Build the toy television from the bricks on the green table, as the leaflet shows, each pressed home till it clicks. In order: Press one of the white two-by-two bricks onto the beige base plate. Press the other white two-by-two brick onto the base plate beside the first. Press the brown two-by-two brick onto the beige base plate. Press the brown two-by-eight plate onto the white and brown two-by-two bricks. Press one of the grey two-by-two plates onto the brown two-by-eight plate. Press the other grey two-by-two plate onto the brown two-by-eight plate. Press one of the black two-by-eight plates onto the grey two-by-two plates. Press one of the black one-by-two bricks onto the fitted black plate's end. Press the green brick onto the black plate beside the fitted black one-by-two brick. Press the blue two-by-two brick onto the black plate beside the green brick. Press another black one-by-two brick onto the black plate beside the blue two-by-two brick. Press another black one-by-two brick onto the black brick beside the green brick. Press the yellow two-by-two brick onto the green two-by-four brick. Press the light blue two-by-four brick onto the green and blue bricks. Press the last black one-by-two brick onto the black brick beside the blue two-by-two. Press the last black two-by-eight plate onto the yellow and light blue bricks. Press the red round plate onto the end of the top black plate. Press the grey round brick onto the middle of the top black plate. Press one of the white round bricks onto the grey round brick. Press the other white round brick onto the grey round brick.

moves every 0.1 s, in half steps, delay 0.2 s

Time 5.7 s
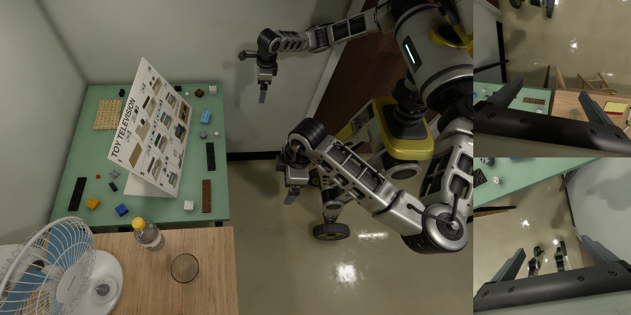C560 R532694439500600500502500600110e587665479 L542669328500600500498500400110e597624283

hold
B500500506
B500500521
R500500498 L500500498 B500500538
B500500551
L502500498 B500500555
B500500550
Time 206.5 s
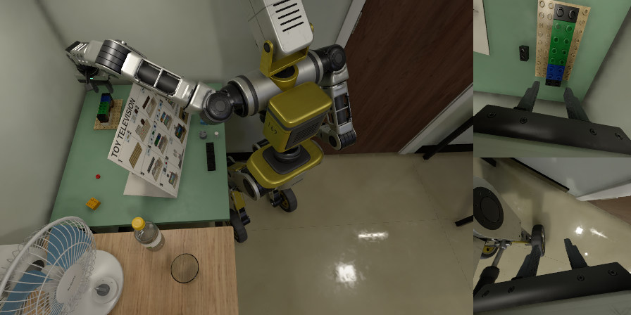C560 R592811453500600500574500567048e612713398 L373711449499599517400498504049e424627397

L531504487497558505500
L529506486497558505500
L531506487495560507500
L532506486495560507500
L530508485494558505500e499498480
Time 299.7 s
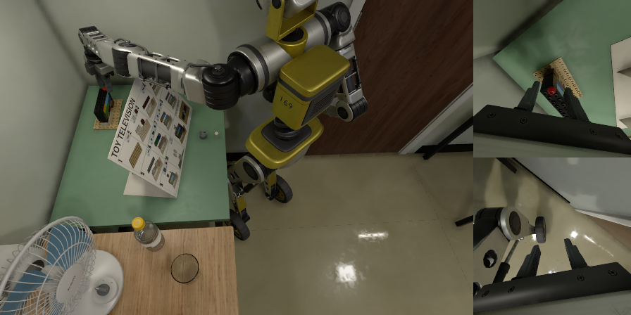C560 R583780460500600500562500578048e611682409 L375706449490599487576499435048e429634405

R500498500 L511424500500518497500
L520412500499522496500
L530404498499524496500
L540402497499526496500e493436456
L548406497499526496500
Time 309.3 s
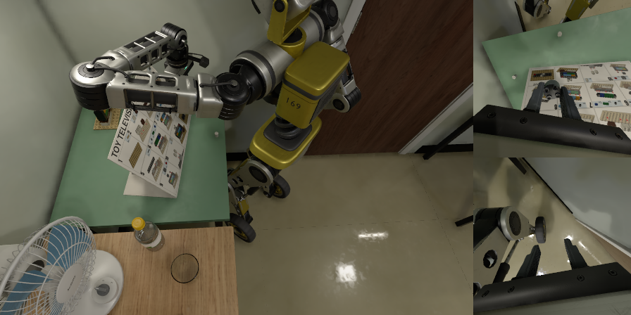C560 R572780465500600500548500588048e608682421 L459677421500600500465500406031e428611356

L422436529e506476505
L413444526e506480508
L407452522e503488510
L402462518e500494514
L397474514e500496517
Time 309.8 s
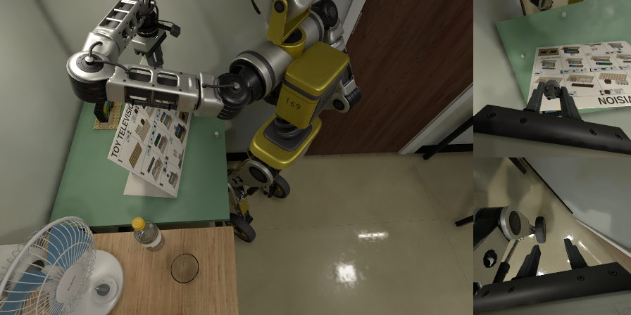C560 R572780465500600500548500588048e608682420 L438658428501600500465500406031e429605357

L394492507
L394506500
L395522494
L397536487
L406550481
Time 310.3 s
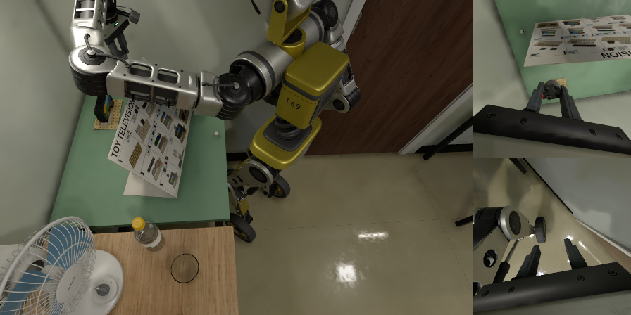C560 R572780465500600500548500588048e608682420 L411652431501600500465501406031e429605361

L412560477
L421570475
L429578472
L439584473
L448584476
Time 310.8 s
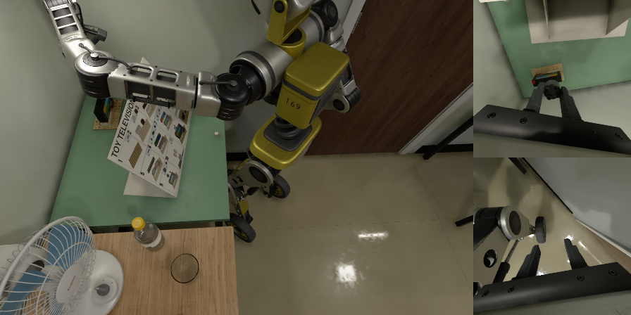C560 R572780465500600500548500588048e608682420 L386666426501600500465501406031e427613366

L460576482
L469566488
L479550495500502500500
L486536498
L493520500
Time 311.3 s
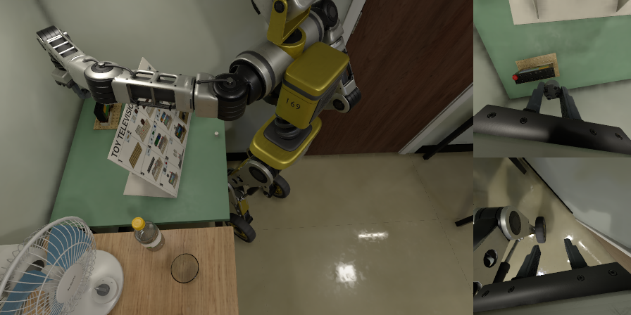C560 R572780465500600500548500588048e608682420 L373687420500600500465500406031e426624372

hold
hold
hold
B500500495
B500500482
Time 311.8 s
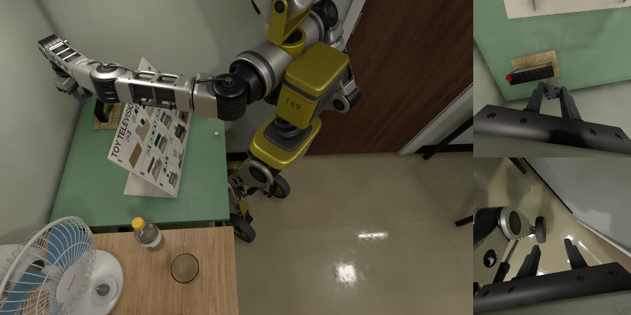C560 R572780465500600500548500588048e608682420 L371692419500600500465500406031e427627375

B500500470
R502500499 L501500504 B500500468
B500500479
L500500497
R498500501
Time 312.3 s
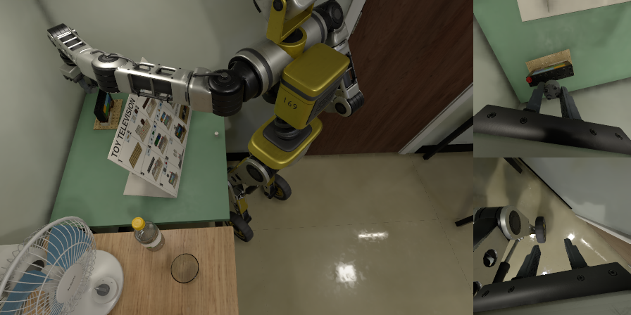C560 R578780463500600500555500583048e610682415 L373692435500600500457500410031e425627386

hold
hold
L500502500
L500514500
L501526502
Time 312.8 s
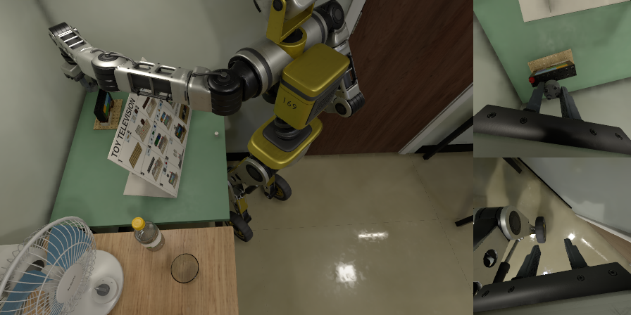C560 R577780463500600500555500583048e610682415 L373692434500600500457500410031e425627385

L503534503
L501536502
L498530501
L500520500
L500510500
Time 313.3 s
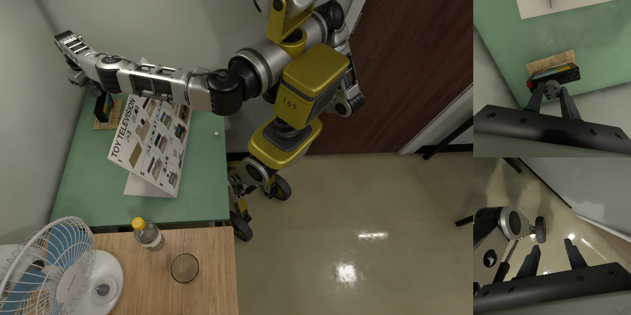C560 R577780463500600500555500583048e610682415 L374700434501600500457500410031e426631387

hold
hold
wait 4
L499512498
L497524497
L497522497
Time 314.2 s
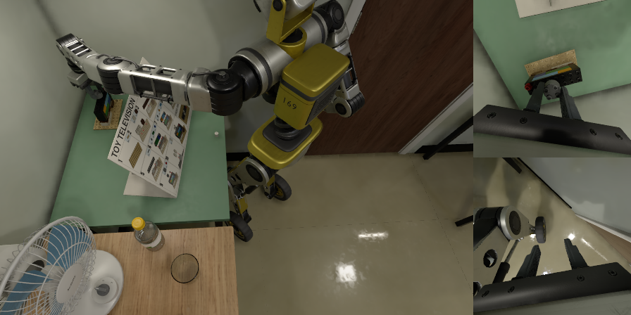C560 R577780463500600500555500583048e610682415 L373702434500600500457500410031e426632387

L499510498
L500506500
L500508500
L500514500
L500520500500500497500
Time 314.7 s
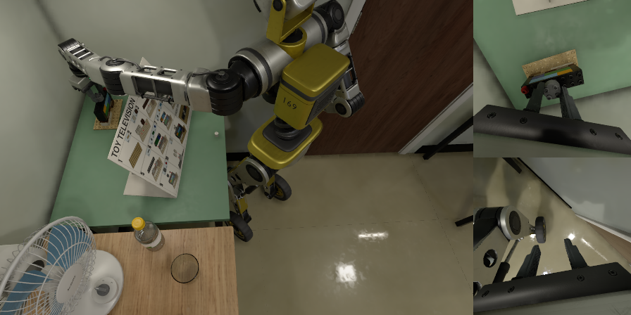C560 R577780463500600500555500583048e610682415 L373706434500600500457500410031e427635389

L500526500
L500526500499500498500
hold
L502524499
L502514499
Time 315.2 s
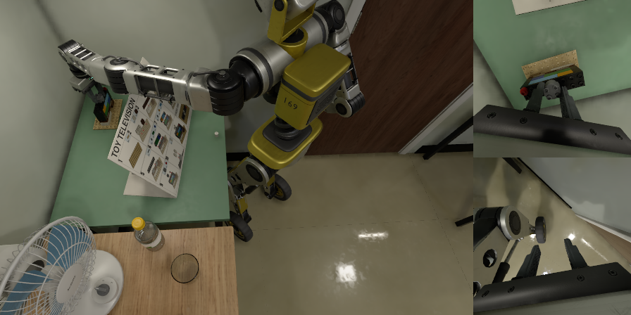C560 R577780463500600500555500583048e610682415 L373707434501600501457501410031e428636391

L502506499500500500500
L502504499
hold
hold
L500504500500500500517
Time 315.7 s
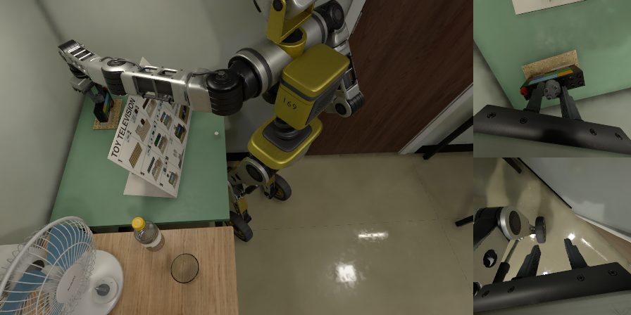C560 R577780463500600500555500583048e610682415 L373707434501600501457501410031e427635390

hold
hold
hold
L500490500
L500476500
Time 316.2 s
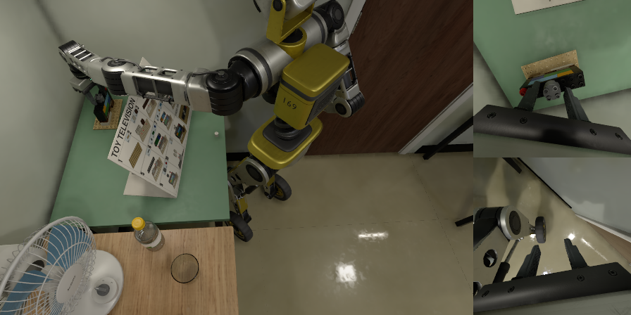C560 R577780463500600500555500583048e610682415 L373707434501600500457501410048e427636390

L500456500
L503440503
L508426506500502500500
L515416514500506500500
L523408520500506500500
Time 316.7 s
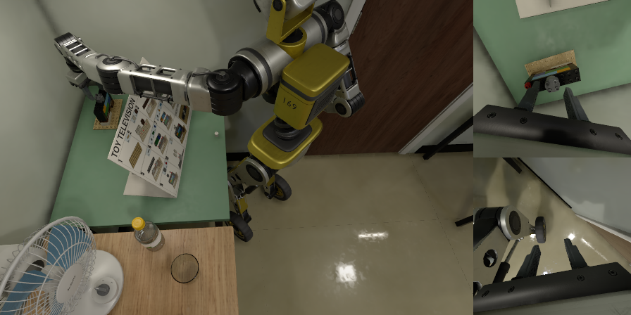C560 R577780463500600500555500583048e610682415 L373698434501600501457501410048e426631387

L533408527500506500500
L543412532
L552418537499504498500
L563428541499506498500
L572440541500506500500
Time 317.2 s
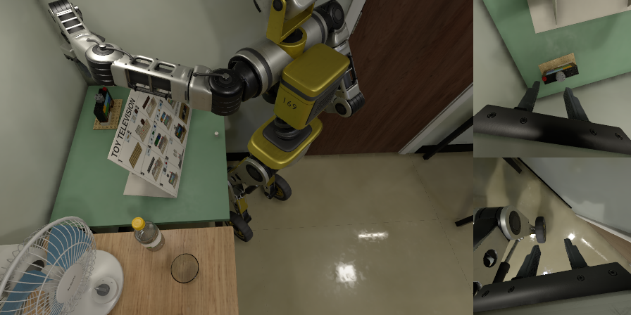C560 R577780463500600500555500583048e610682415 L381674440500600501453501412048e425619383

L582454541500506500500e507466502
L588468541500506500500
L592486540500506500500
L595504537500506500500
L595520532
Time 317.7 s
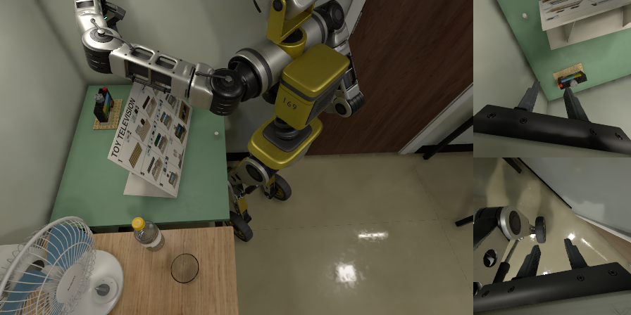C560 R577780463500600500555500583048e610682415 L401659452500600500448500415048e427609384

L593536529499504498500
L587550525499506498500
L581562521502506499500
L575570515502506499500
L570576511500506500500
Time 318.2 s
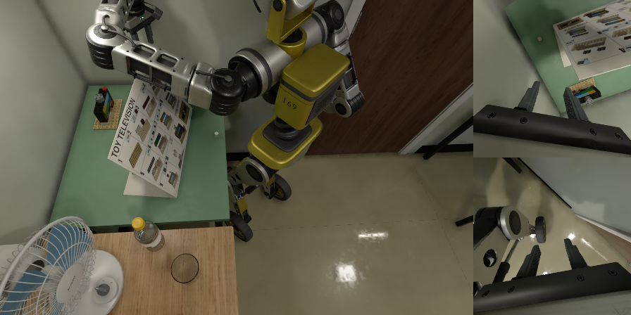C560 R577780463500600500555500583048e610682415 L426666461500600499444500417048e428611389

L563582509500506500500e504530523
L556588504500506500500e504532520
L549592503500504500500e505540522
L543594501500504500500e508542525
L536592499502506499500
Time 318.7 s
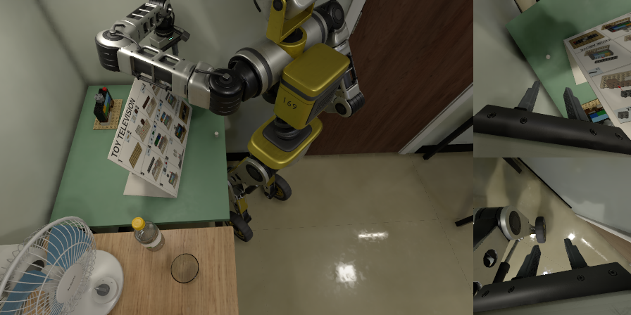C560 R577780463500600500555500583048e610682415 L445687464500600500439500421048e428619395

L527586498502506499500
L519574497500504500500
L510562499
L506546500500502500500
L502530499
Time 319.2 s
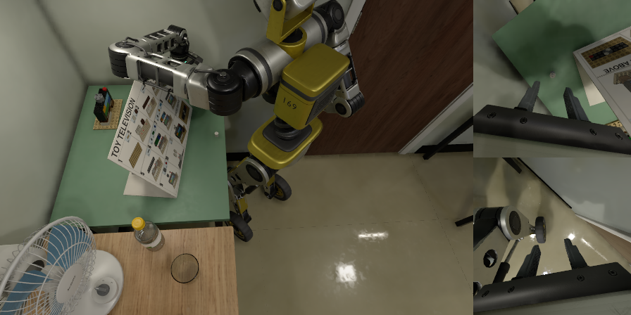C560 R577780463500600500555500583048e610682415 L454711463500600500436500423048e431631400

L499516498
L498506501
hold
hold
hold
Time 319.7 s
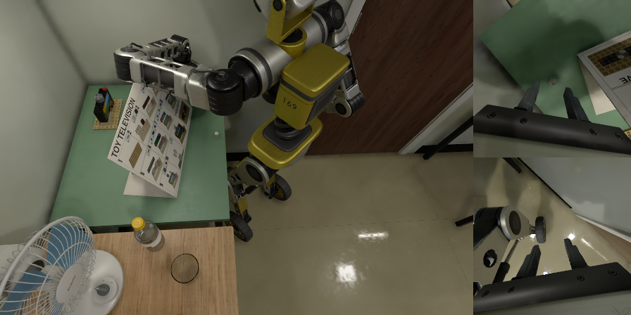C560 R577780463500600500555500583048e610682415 L454719463500600500435500424048e432635401

L501514502500500500493
L501528502
L501538502
L501538502
L502532499
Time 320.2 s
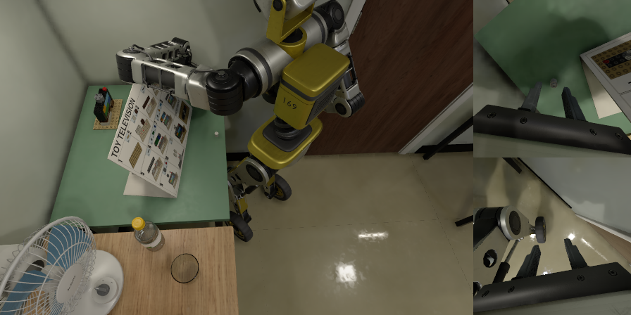C560 R577780463500600500555500583048e610682415 L454723464500600500435500424041e432637402

L500522500
hold
L500502500
L500500500
hold
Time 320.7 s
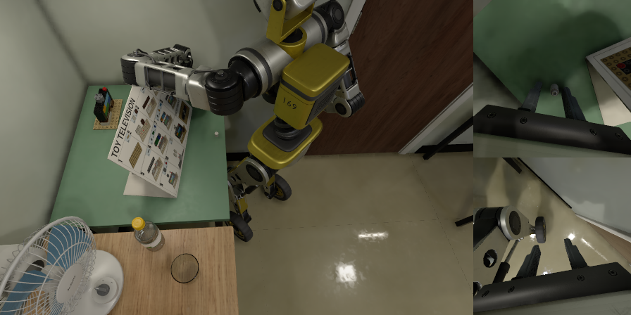C560 R577780463500600500555500583048e610682415 L455729464500600500435500424041e434641403

L500500500500502500460
hold
hold
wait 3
L500482500
L500462500500496500500
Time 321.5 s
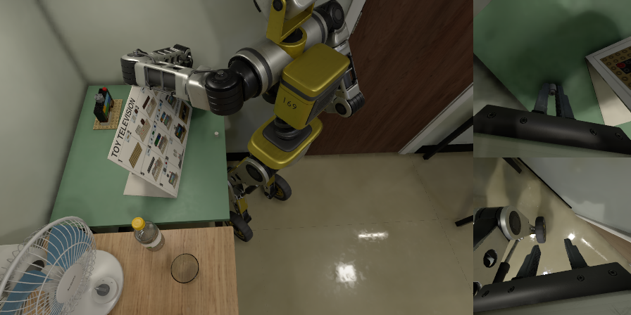C560 R577780463500600500555500583048e610682415 L455729464500600500435500424014e434641403

L496444501500486500500
L493430501500472500500
L486414502500460500500
L476402502500452500500
L463398503500448500500
